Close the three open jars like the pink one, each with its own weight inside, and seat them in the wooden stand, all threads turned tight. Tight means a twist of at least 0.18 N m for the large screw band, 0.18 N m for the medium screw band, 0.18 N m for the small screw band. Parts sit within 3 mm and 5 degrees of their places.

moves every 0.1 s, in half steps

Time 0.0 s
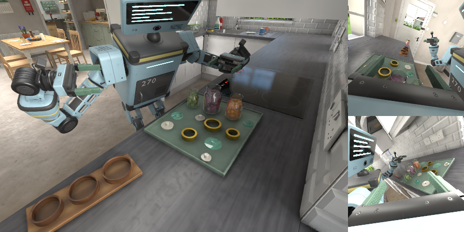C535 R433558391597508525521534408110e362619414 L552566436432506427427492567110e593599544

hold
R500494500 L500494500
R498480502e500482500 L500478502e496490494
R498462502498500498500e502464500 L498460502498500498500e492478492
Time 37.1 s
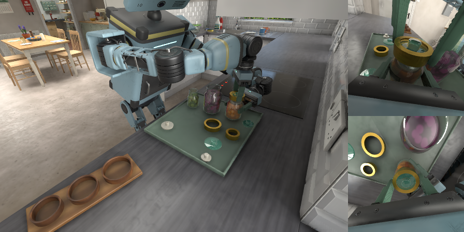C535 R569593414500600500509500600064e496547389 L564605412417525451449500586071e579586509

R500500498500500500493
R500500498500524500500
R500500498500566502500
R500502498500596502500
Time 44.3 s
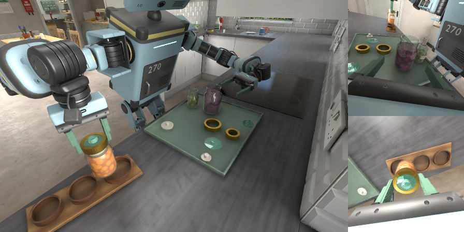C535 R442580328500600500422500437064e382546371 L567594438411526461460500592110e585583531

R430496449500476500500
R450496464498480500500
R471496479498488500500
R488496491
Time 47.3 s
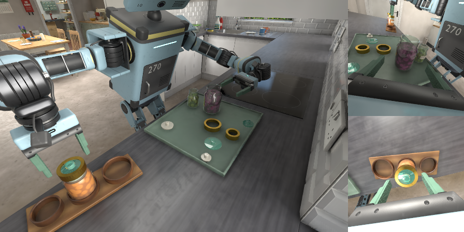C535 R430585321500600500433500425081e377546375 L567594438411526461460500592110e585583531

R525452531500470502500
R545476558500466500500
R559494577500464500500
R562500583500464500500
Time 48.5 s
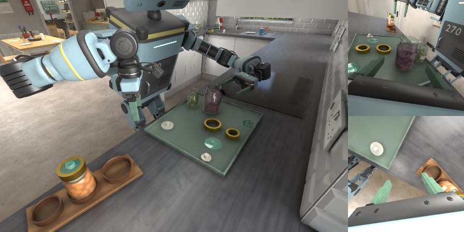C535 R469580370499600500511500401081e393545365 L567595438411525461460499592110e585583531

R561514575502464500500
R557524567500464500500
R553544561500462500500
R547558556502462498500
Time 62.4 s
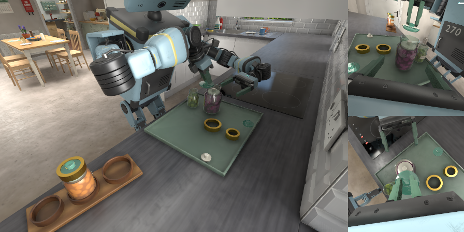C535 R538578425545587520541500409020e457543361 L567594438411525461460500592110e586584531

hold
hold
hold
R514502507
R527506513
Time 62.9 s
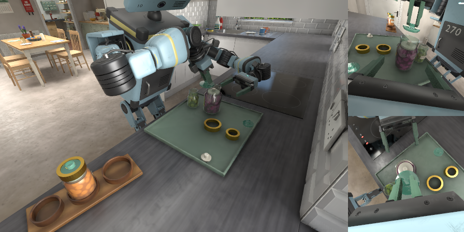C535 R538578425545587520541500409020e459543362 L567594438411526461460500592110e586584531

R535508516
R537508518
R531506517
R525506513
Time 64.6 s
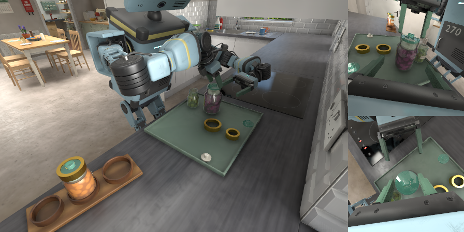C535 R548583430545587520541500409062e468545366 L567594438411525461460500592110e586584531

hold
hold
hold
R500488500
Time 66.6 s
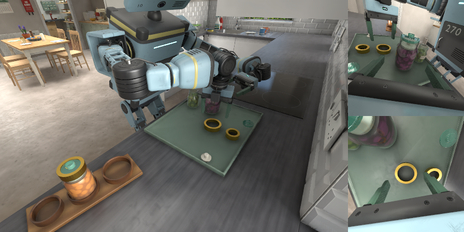C535 R541604394501600502591500459090e468549366 L567594438411526461460500592110e586584531

R498516494496494502500
R500502500
hold
hold
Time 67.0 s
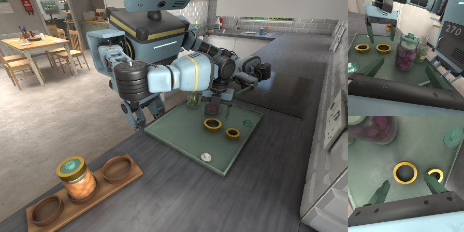C535 R540606393500600500592500462090e468549366 L567594438411526461460500592110e586584531

R500516500 L482504495
R498532502 L464506488
R498538504 L445510479
R498534504 L433512475
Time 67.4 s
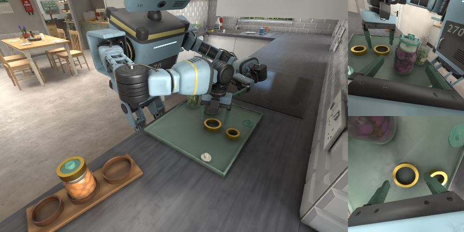C535 R540611394500600500592500462090e468552366 L560596435411526461460500592110e584586530

R498530504 L431518475
R500522502 L437516475
R502514502 L447514478
L455512482
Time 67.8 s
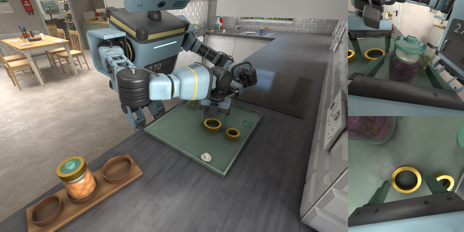C535 R540616394500600500592500462090e468555366 L547599431411526461460499592110e582590528

R500500500 L465510484
L474508489
L486504493
hold
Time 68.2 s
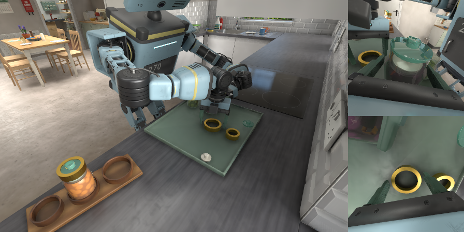C535 R540616394500600500592500462090e468555366 L540601427411526461460499592110e581592526

hold
hold
R500500500500500500460 L500500500498500500460
R500500500500500500460 L500500500498500500460
R500500500500500500460 L500500500500500500460
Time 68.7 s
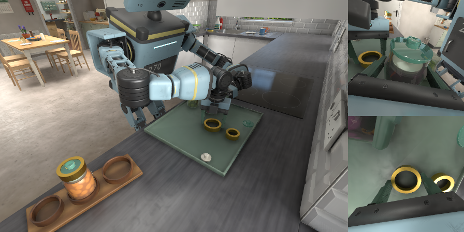C535 R540616394500600500592500462074e468555366 L540601427411525461460500592093e580592526

R500500500500500500490 L500500500500500500460
R500500500500500500490 L500500500500500500490
R500500500500500500490 L500500500500500500490
R498488500 L500500500500500500490
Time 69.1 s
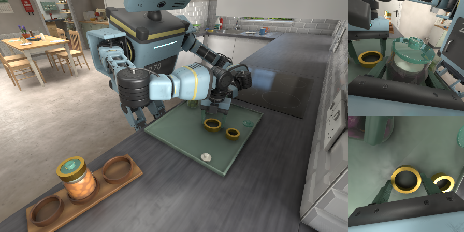C535 R540616394500600500592500462074e468555366 L540601427411525461460500592083e580592526

R496464502500498500500e498476498
R492442506500490500500e494464496
R481428511500476500500
R473424515500466500500
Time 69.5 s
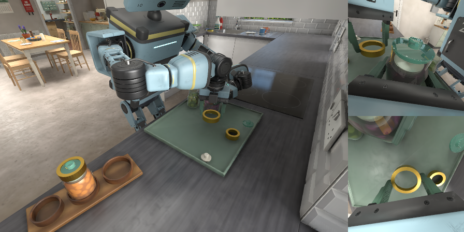C535 R537603396500600500596500474074e467548365 L540601427411525461460500592083e580592526

R471420517500462500500
R471422519500462500500
R471422519500464500500
R471422519500464500500
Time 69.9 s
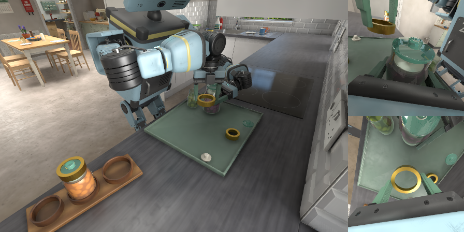C535 R531585400501600500600499502074e463540364 L540601427411525461460500592083e580592526

R473422519500464500500
R477430523500464502500e500462506
R485442531500464502500e508462510
R494456546500464500500e519472515
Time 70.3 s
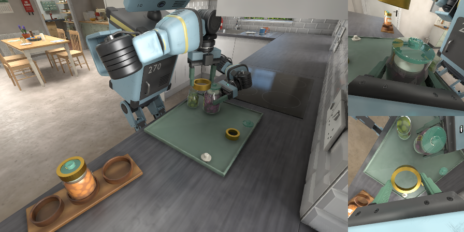C535 R527571406500600500596500529074e463532365 L540601427411525461460500592083e580592526

R503470558500464500500
R515484567500464500500
R525498569502464500500
R535508562502464500500
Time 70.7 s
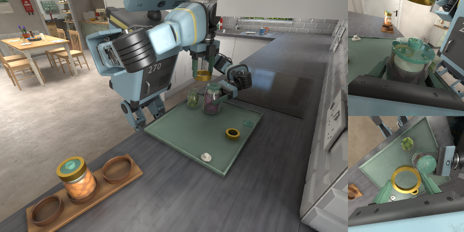C535 R531568421500600500584500555074e472530371 L540601427411525461460500592083e580592526

R546518548500464500500
R557526531500464498500
R565534515500464498500
R564534505500468498500
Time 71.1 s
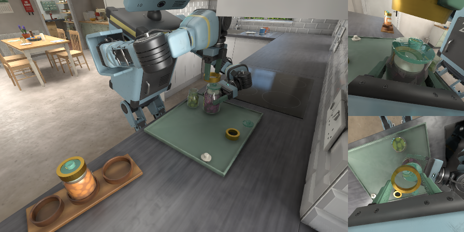C535 R543574427499600500566501575074e484533378 L540601427411525461460500592083e580592526

R552528500500476498500
R534518500500484498500
R514508499
hold
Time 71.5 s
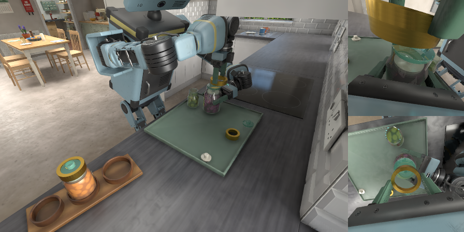C535 R550578427500600500558500582074e488536382 L540601427411525461460500592083e580592526

hold
R500500500
hold
R494502506
R485506511
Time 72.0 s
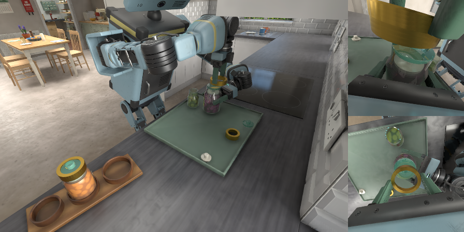C535 R549578427500600500558500581074e488536382 L540601427411525461460500592083e580592526

R483506511
R486506509
R492512508
R496518504
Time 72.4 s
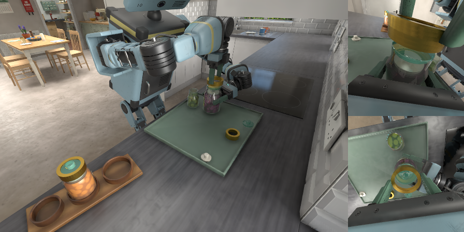C535 R546579429501600500558500581074e487537381 L540601427411525461460500592083e580592526

R500524500
R500526500
R500522500
R500516500
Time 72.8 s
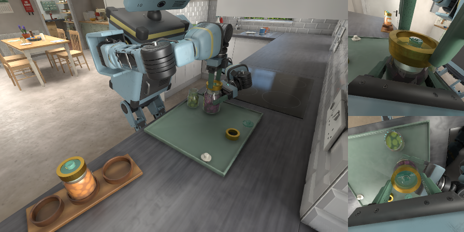C535 R546585430500600500558500582074e487540380 L540601427411525461460500592083e580592526

hold
R502506498
hold
hold
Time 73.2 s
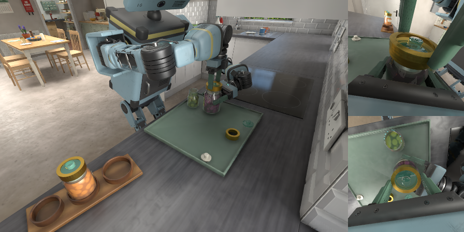C535 R546585430500600499558500582074e487540380 L540601427411525461460500592083e580592526

R502504498502542502500e498494498
R502506498502586502500
R502506498500602500500
R502506498498602502500
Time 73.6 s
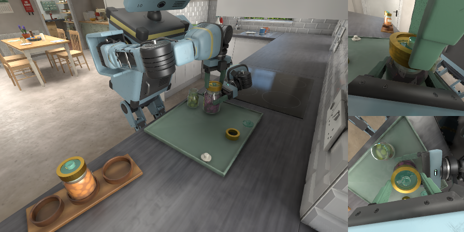C535 R546586430500600500594500535074e487539380 L540601427411525461460500592083e581592526

R502506498498602502500
R500506498498604502500
R500506498500604502500
R500506498500602504500
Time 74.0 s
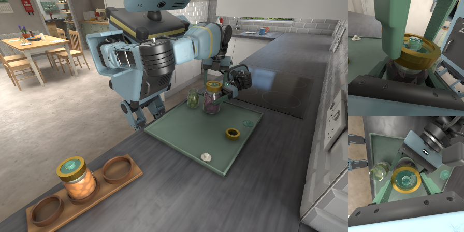C535 R546586430501600500591499460074e487537380 L540601427411525461460500592083e580592526

R500504498500602504500
R500506498500604504500
R500506500502604504500
R500506500502602504500e500486504
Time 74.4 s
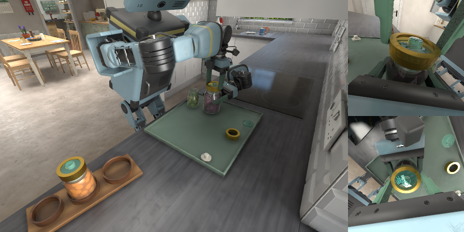C535 R546586429501600499537499407074e486536380 L540601427411525461460500592083e581592525

R500504500502602504500
R500504500504602504500
R500504500504602502500
R500504500502604502500
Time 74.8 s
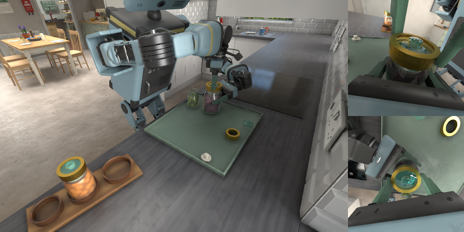C535 R546586429500600499462499407074e486532381 L540601427411525461460500592083e580591525

R502504500502604502500
R502504500502602500500
R500504500502602500500
R502504500502602500500
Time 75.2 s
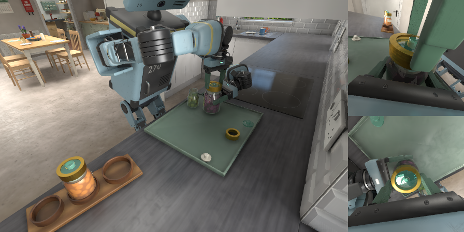C535 R546586429500600500413500451074e486530381 L540601427411525461460500592083e580591526

R502504500500602500500
R502504500500604502500
R502504500500602502500e498482504
R500504500500596502500
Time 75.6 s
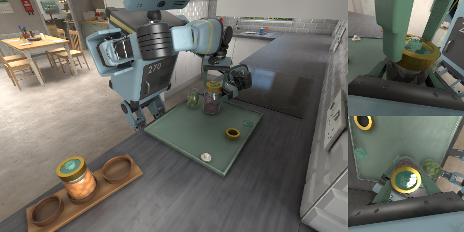C535 R546586429501600500406501534074e485527382 L540601427411525461460500592083e580592526

R500504500500560502500
R500504500500522502500
hold
hold
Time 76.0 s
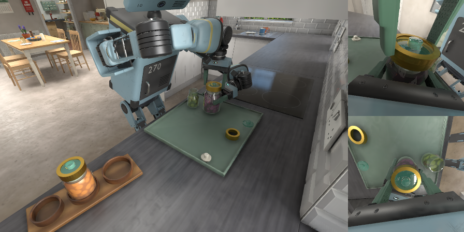C535 R546586429501600500414501551074e485525382 L540601427411525461460500592083e580592526

R502504500500500502512
hold
hold
hold
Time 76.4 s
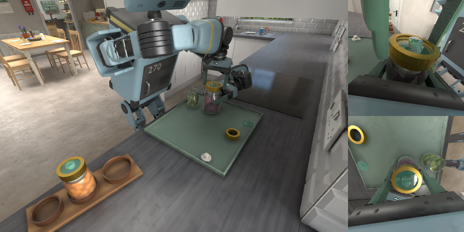C535 R546587429500600500414500551086e485526382 L540601427411525461460500592083e580592526

R498500500500492500500
R498500500502456500500
R500500500502418500500
R500500500500400498500
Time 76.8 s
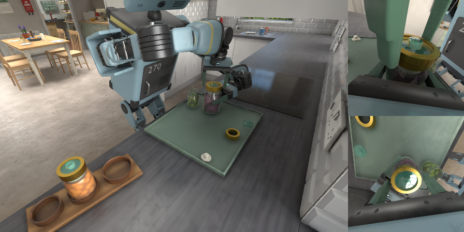C535 R546587429500600500401500511086e486528382 L540601427411525461460500592083e580592526

R500500500500396498500
R500502500500396498500
R500502500500396498500e502512498
R500500500500396498500
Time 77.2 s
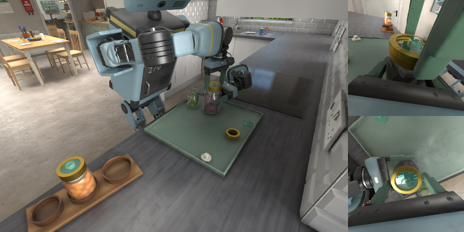C535 R546587429500600500423500437086e486531381 L540601427411525461460500592083e580592526

R500500500500396498500
R500502500500396498500
R500500500500396498500e500508498
R500502498502396500500
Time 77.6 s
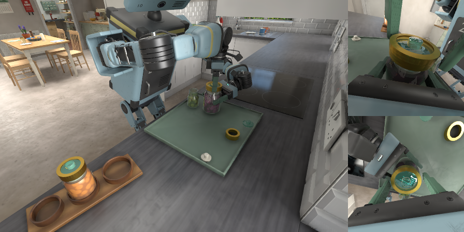C535 R546587429500600500491500400086e486534380 L540601427411525461460500592083e581592526

R500502498502396498500
R500502500500396498500
R500500500500396498500
R500500500500396498500e500502500
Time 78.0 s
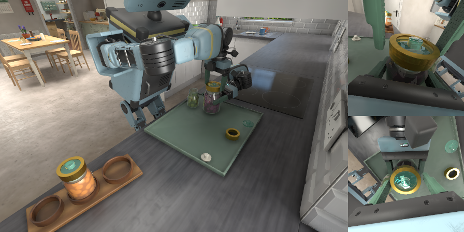C535 R546587429500600500564500424086e487537380 L540601427411525461460500592083e581592526

R500500500500398498500
R500500500500396498500
R500502500500396500500
R500502500500396498500
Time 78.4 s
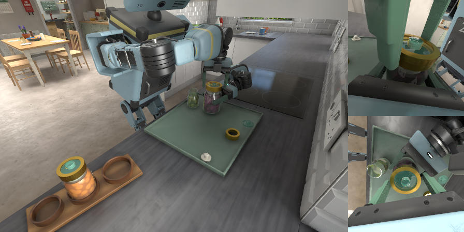C535 R546587429500600500598500482086e487538380 L540601427411525461460500592083e580592526

R500502500502396498500
R500500500500396498500
R500500500500396498500
R500502500500396500500e500502500
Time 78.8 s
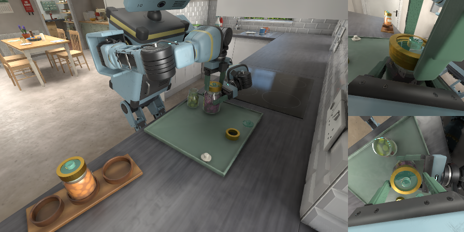C535 R546588429500600500576500565086e487541380 L540601427411525461460500592083e580592526

R500500500500396500500
R500500500500396498500
R500502500500396498500
R500500500500396498500
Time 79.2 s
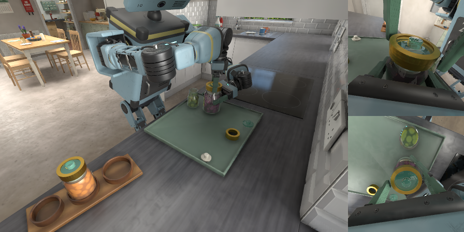C535 R546588429500600500507500600086e487542380 L540601427411525461460500592083e580592526

R500500500500404498500
R500502500500440500500
hold
R500500500
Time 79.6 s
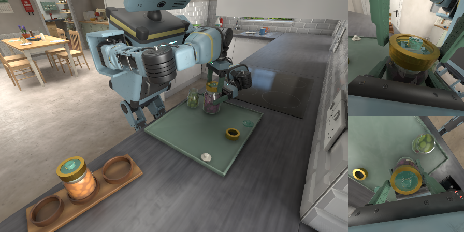C535 R546588429500600500471500596086e488543380 L540601427411525461460500592083e580592526

hold
R500500500500500500493
hold
R500500500500500500493
hold
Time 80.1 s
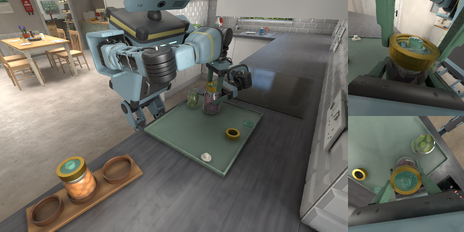C535 R546588430500600500470500596075e488543380 L540601427411525461460500592083e580592526

R500500498500500500493
hold
R500500498500508500500
R500500498500546500500
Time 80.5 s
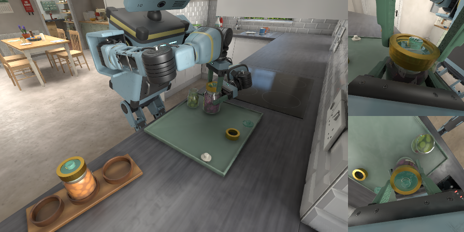C535 R546588430500600500472500596074e488543380 L540601427411525461460500592083e580592526

R500500498500584500500e496486498
R500500498500600502500
R500500498500606502500
R500500500500606502500
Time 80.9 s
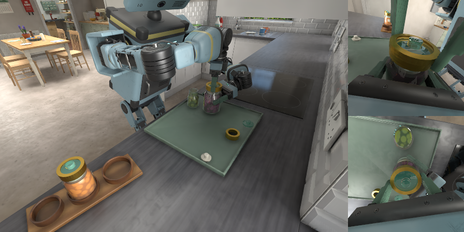C535 R546588429500600500541500591074e487541380 L540601427411525461460500592083e580592526

R500500500500604502500
R500500500500604504500
R500500500500604504500
R500500500498604504500
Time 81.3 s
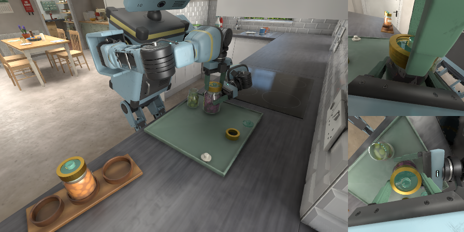C535 R546588429501600501594499535074e487540380 L540601427411525461460500592083e580592526

R500500500498604504500
R500500500500604504500
R498500500500604504500
R498500500500604504500
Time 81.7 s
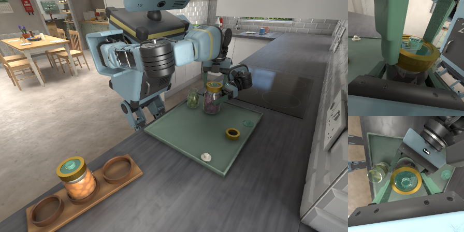C535 R546588429501600500591499457074e487538380 L540601427411525461460499592083e580592526

R500500500502606504500
R500500502502606504500
R500500502502604504500
R500500502504604504500e500486502
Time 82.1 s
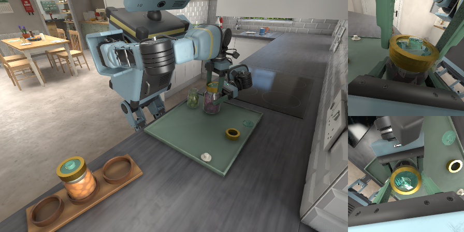C535 R546588429501600498533498406074e487536380 L540601427411525461460499592083e580592525

R500500502504604502500
R500500502504604502500
R502500502504604502500
R502500500502604500500
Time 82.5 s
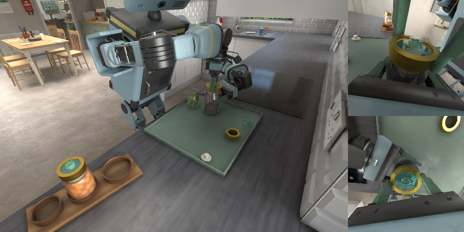C535 R546588429499600499456499410074e487533381 L540601427411525461460500592083e581592525

R502500500502606500500
R502500500502606500500
R502498500502604500500
R502498498500604500500
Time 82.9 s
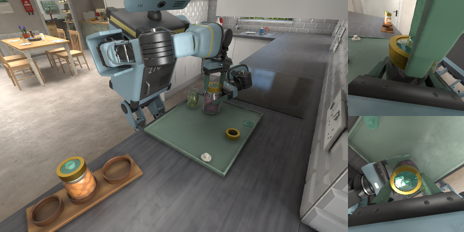C535 R546589430499600500405499469074e486531381 L540601427411525461460500592083e581592526

R502498498500604500500
R502498498500604500500
R500500500500600502504
R500500500500566502500
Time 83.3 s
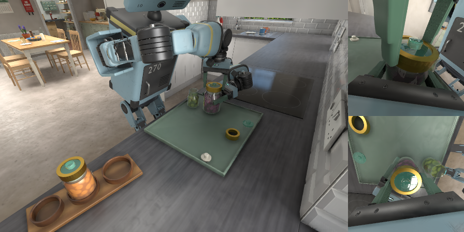C535 R546588429501600500409500542075e486529381 L540601428411525463462500592083e580592525

R500500500500526502500 L500500498500496498500
hold
hold
hold
hold
